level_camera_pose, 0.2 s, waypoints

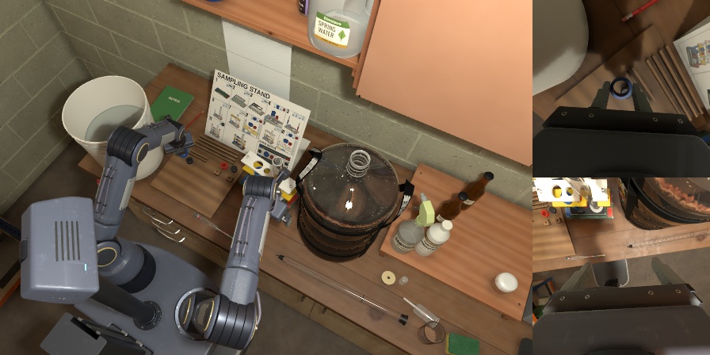R -12 1086 453, 10 98 14, 83 0 -56, 109. L -373 1374 846, -7 98 21, 95 0 33, 39. Base. Camera 1448, -2 89 46, 100 2 0
R497771363510598514583500444109 L407843461493598521595500533039 B500500500

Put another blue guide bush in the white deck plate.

R497772363 L419836457499598522600500507030
